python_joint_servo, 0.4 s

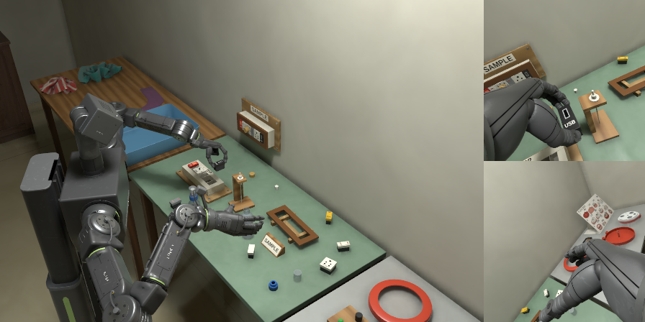R joints 57 76 -35 139 49 -64 134, 494 -212 406, 58 72 -37, 75 -65 -9, 81, tips 13 -10 103, 18 89 104, 3 90 105, -11 90 102, -24 88 86. L joints 105 97 -112 129 53 -50 77, 456 369 199, 22 -30 -93, -90 -44 -7, 40, tips 12 -12 104, 19 -65 105, 5 -64 105, -9 -36 47, -18 -35 43. Torso joints 708. Base. Camera 366 -1383 1378, 9 83 -56, 99 -13 -4
right.servo_j([0.996, 1.322, -0.606, 2.424, 0.861, -1.120, 2.334])
right.gripper.move(0.081)
right.move_thumb(0.013, -0.010, 0.103)
right.move_index(0.018, 0.089, 0.104)
right.move_middle(0.003, 0.090, 0.105)
right.move_ring(-0.011, 0.090, 0.102)
right.move_little(-0.024, 0.088, 0.086)
left.servo_j([1.840, 1.692, -1.952, 2.243, 0.924, -0.881, 1.350])
left.gripper.move(0.040)
left.move_thumb(0.012, -0.012, 0.104)
left.move_index(0.019, -0.065, 0.105)
left.move_middle(0.005, -0.064, 0.105)
left.move_ring(-0.009, -0.036, 0.047)
left.move_little(-0.018, -0.035, 0.043)
torso.move(0.708)
base.move(0.000, 0.000, 0.000)

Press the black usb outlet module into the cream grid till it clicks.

right.servo_j([0.998, 1.318, -0.607, 2.421, 0.862, -1.124, 2.331])
left.servo_j([1.814, 1.848, -2.096, 2.094, 0.948, -0.631, 1.118])
left.gripper.move(0.025)
left.move_thumb(0.014, -0.036, 0.099)
left.move_index(0.018, -0.052, 0.103)
left.move_middle(0.005, -0.053, 0.102)
left.move_ring(-0.009, -0.035, 0.047)
